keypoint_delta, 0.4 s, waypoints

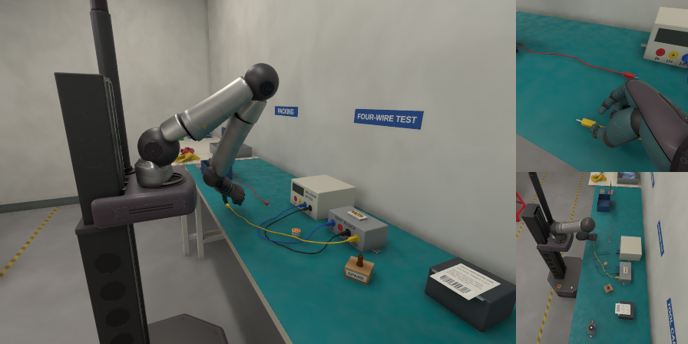R -116 406 995, -29 81 50, 87 0 49, 9, tips 15 30 124, 15 64 125, 6 44 74, -10 40 66, -22 39 59. Base. Camera 444, 0 27 96, 100 -1 0

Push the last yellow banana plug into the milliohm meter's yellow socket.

R489520516505500500497500495t500500500i500500500m500500500r500500499l500500500 B500500500
